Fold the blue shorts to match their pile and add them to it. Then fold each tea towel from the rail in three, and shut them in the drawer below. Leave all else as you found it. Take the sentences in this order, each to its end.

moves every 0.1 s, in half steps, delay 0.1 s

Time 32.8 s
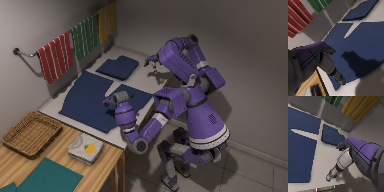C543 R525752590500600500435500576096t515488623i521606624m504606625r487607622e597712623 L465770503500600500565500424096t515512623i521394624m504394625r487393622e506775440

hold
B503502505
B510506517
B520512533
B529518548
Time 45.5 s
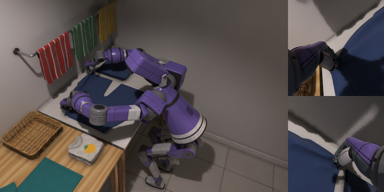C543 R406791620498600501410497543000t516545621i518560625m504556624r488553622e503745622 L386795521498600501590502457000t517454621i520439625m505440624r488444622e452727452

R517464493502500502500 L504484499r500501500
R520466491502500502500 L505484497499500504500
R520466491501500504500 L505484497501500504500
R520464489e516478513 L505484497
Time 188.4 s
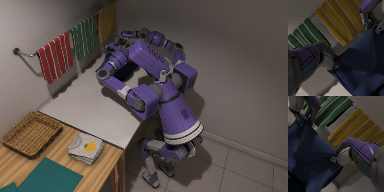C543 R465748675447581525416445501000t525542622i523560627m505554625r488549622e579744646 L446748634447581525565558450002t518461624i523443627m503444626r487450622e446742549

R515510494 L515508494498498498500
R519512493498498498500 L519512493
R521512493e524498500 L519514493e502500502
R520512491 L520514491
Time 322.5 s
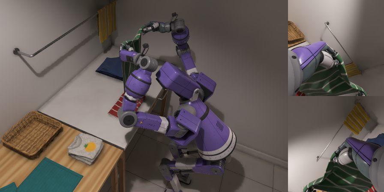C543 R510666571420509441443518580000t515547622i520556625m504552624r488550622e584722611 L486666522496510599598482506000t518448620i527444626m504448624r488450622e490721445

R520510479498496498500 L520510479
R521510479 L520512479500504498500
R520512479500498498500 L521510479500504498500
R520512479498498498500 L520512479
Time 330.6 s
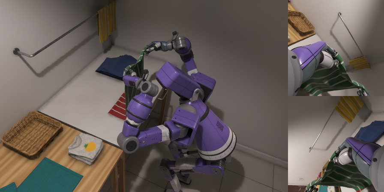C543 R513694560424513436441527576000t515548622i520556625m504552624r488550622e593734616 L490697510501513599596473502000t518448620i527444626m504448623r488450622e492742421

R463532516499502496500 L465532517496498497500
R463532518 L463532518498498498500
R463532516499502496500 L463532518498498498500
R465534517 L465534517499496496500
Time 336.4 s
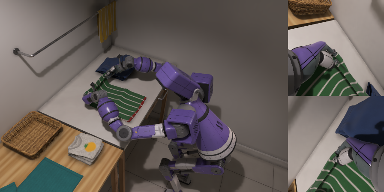C543 R442775595426544450476553581000t515548622i520557625m504551623r488550622e557761601 L419777545492544590578447533000t518447619i527444626m504449623r488450622e487769454

R532504487497504483500 L528500488490498484500
R533504485495504481500i500478490 L528500488488496484500
R531504485495502481500 L530502489488496486500
R530502487495502481500 L530504489488498486500
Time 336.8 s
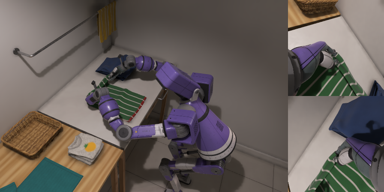C543 R449776592430551450485558580000t515548622i519557625m504551623r488550622e558759603 L425778542495551586571441539000t518447619i527444626m504449623r488450622e487767454

R528504486495502483500e503484505 L526504488490498484500e497486495
R528506488495502483500 L526504490490498484500
R526508488497500481500 L526506490488500486500
R526508488497500481500 L526508490488500486500
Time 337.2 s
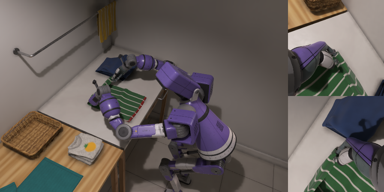C543 R456778589438559449495563578000t515548622i519557625m504551623r488550622e559756604 L432779539500559581563437546000t518447619i527444626m504449623r488450622e486764453

R526510488497502483500 L524508490490498486500i492521490
R526512488495502483500 L524508490490498486500
R526512488495502483500 L524508490490498486500
R524512488497502483500 L524510490488498486500
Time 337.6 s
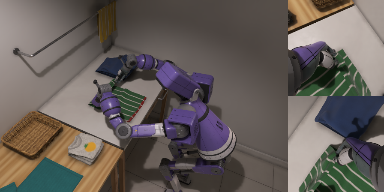C543 R462781586444564448505565576000t515548621i519557625m504551623r488550622e559756604 L437781537504564576556435551000t517447619i527444626m504449623r488450622e486763454

R524512488497500483500 L524510490488500486500
R524512488497500483500 L524510490490500486500
R526512488499502484500 L524512490490498488500
R526514488498502486500 L524512490490498488500
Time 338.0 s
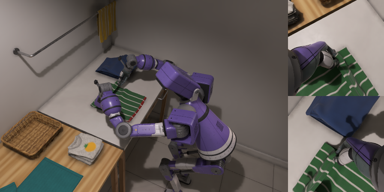C543 R467783583451569447512566574000t516548621i519557625m504550623r488550622e558756603 L442783534510569572550434556000t517447619i526444626m504449623r488450622e486763455

R524514488498500488500 L524512490489500490500
R524514488498500486500 L524514490489500490500
R524514490500502486500 L522514489491500491500
R522514489500502488500 L522512489491500491500
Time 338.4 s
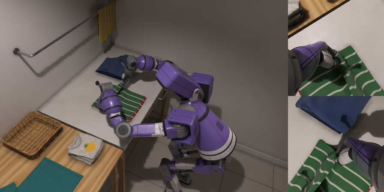C543 R472786581457573447519565574000t516548621i519557625m504550623r488550622e559756603 L447786532514573567545435561000t517447619i526444626m504449623r488450622e486763455

R518512491500500490500 L518510491493498493500e499494496
R515508494499500492500 L513508494495498495500e497488493
R511506496499500494500 L509506495495500495500e499490494
R509506497 L509504497e499490496
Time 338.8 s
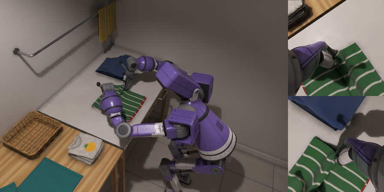C543 R477789579462576446524564573000t516548622i519557625m504550623r488550622e559757603 L451789530517576563541436565000t517447619i526444626m504449623r488450622e486762454

R504504499500500498500 L504502499
R502502500500500498500
hold
hold
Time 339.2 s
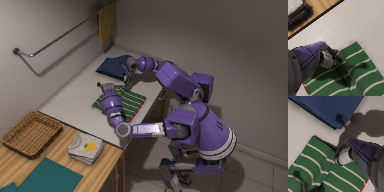C543 R477789579463576446525563573000t516548622i519557625m504550623r488550622e559757603 L452789530518576563541436565000t517447619i526444626m504449623r488450622e486762454

R502500500504502499500 L502502498496500501500
R502502498507502497500t504525485 L502504498491498503500t502480488e498488502
R502500500t502518491i501482493m501498499r500501500e498492500 L502502498t501488494i493517493m500503499r500498500
R502498502502500498500t500501499i501492497m500503501r500505500 L500498498t499504501i495508497m500497501r500495500
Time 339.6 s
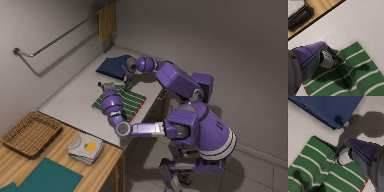C543 R477790579464578449526561575000t516548622i520557626m504550623r488550622e558756603 L452790530516578560541439568000t516447619i525443626m504449623r488450622e485760454

Rt499489502i501500499m500508502r500508500 L500496498498500502500t499516505i496499499m500493502r500492500
R502500500502500500500t498488503i499501500 Lt500517505i498500499r500494500e498488498
R502498500502502500500t498486502i500504500m500509502r500506500 L500498498t499523506i498498499m500489503r500494500
R502496500502500498500t499492501m500504501 L500498498498500500500i499499500m500494501r500497500
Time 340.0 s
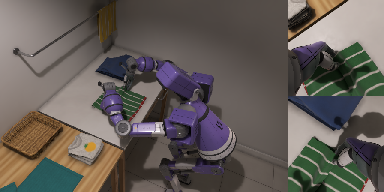C543 R478789579464579450526560575005t515537624i521557625m504558625r488558622e558755603 L452789529516579559542440569003t515461624i521442625m504443625r488442622e485759454

R502498500502500498500i500504500m500504500r500505500 L500498498t500507500i500496500m500495500r500495500
R500498500r500503500 L500498498498500502500t500499499i500498500m500499499r500498500
R502498500502500500500t501498500i500503500m500503500r500504500 L500498498t500500499i500496500m500497500r500496500
R502496500 L500496498m500498500
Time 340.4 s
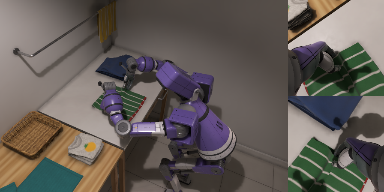C543 R478789579464580451527559576017t515531624i521562625m504563625r488563622e558755603 L452789529515580558542442569016t515469624i521438625m504437625r488438622e485758454

R505496505502500498500t500498500i500502500m500502500r500502500 L501496494498500502500t500502500i500497500m500498500r500497500
R507494507505502497500t500498500i500502500r500502500 L500494490496500501500t500502500m500499500r500498500e497484493
R509492507m500501500r500501500 L500492488494498501500m500499500e497478491
R509490507504500499500m500501500r500501500 L500490486496498501500i500499500m500499500r500499500e498480490
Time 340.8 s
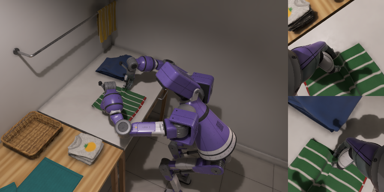C543 R479788580465581453528557577021t515529624i521565625m504565625r488566622e558754603 L452788527515581556542443571021t515471624i521435625m504435625r488435622e485757453

R511492510504500499500i500501500 L500492488496500501500e500484490
R511494508505500497500t500499500i500501500m500501500r500501500 L500492488496500501500t500501500i500499500m500499500r500499500e500484490
R509492507505500497500e505486505 L500492488496500501500e499480492
R509492507504500499500e507482505 L500492488496500501500e500484490
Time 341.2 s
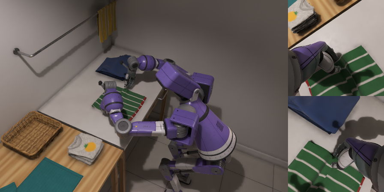C543 R482786582467583456529554579023t515528624i521566625m504566625r487567622e559752604 L452786524513583554542446573023t515472624i521434625m504434625r487433622e485752450

L499494492498500502500e501492492
Le500496498
R500500500
hold
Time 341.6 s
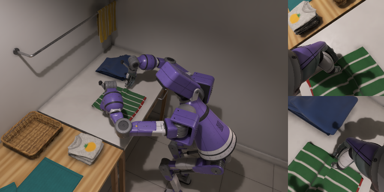C543 R482785583466584457529553580024t515528624i521566625m504566625r487567622e560751605 L452785523512584553543448574023t515472624i521434625m504434625r487433622e485750450

Rt500499500m500501500 Lt500501500i500499500m500499500
R496494501502502498500 L498494502498500502500
R491486503504502499500t500499500i500501500m500501500r500501500e491480495 L495486503497498504500t500501500i500499500m500499500r500499500e499482508
R487478504506502499500m500501500e487464492 L493478505495498505500e498474512
R483470505508500499500t500498500i500502500m500502500r500502500e484458487 L491472507493498505500t500502500i500498500m500498500r500498500e499466518
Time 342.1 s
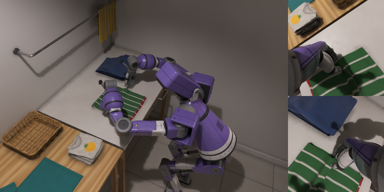C543 R482784583467585459531551580025t515527624i521566625m504567625r487567622e559749604 L451784523511585552543449574025t515473624i521433625m504433625r487433622e485749450

R479466507512502498500i500502500e481460481 L488466510491500507500e500458524
R477468506514502498500t500498500i500502500m500502500r500502500e475460478 L484466510491500509500t501502500i500498500m500498500r500498500e505452523
R477476506515494496500 L484476512488506510500
R479486507515486496500t500499500i500501500r500502500 L484486512488512510500t500502500i500499500m500499500r500498500
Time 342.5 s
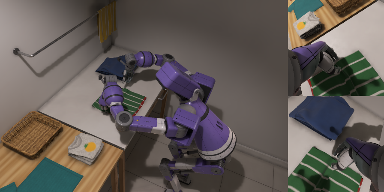C543 R477778585467588466532544584029t515525624i521569625m504569625r487569622e555741601 L449778525507588547545456577029t515475624i521431625m504431625r487431622e485740455

R479492505515482496500i500501500r500501500 L484494514487518508500t500501500r500499500
R479494503515478496500t500499500i500501500m500501500r500501500 L484494514487524508500t500501500i500499500m500499500
R482496501513476494500 L486496514487526508500
R482496501513474494500t501498500i500501500m500501500r500501500 L488496512489524508500t500501500i500499500m500499500r500499500
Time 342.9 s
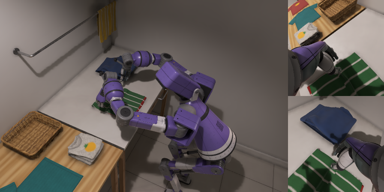C543 R473775586474592472522534591031t514524624i521570625m504570625r487571622e551737597 L445776527506593537558466575031t515476624i521430625m504430625r487429622e486737460

R481496503515474494500 L488496512489524508500
R484496501515476496500i500501500m500501500 L488496512487526508500t500501500i500499500m500499500
R486496502515476496500 L488496512487526508500
R486498502513474494500t500499500i500501500m500501500r500501500 L490496513487524506500t500501500i500499500m500499500r500499500
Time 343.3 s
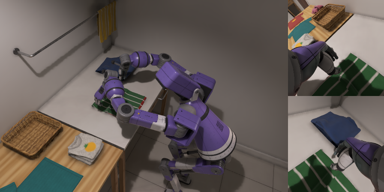C543 R470775587483596477505524597034t515522624i521571625m504571625r487572622e548736593 L443775530507596527572477565033t515477624i521429625m504429625r487428622e486736464

R484498501513474494500 L490498513487524508500
R486498502513474496500i500501500m500501500 L490500511489526508500t500501500
R486498500515474496500 L492498511489526508500
R486498500515476494500t500499500i500501500r500501500e495490491 L492498511487526506500t500501500i500499500m500499500r500499500
